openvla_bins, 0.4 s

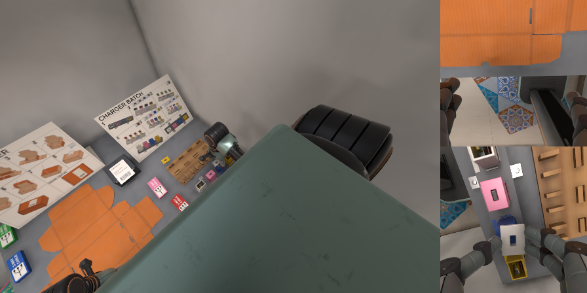R -15 72 770, -1 49 87, -60 -70 39, 27, tips 0 -23 145, 12 21 146, -12 21 147. L -332 436 528, 0 50 87, 72 -60 35, 126, tips 0 75 145, 12 -74 147, -12 -74 147. Base. Camera 816, 0 -50 -87

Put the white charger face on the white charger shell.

136 159 119 128 130 130 24 128 128 128 128 128 128 128 128 128 128 128 128 128 128 128 255 128 128 128 128 128 128 128 128 128 128 128 128
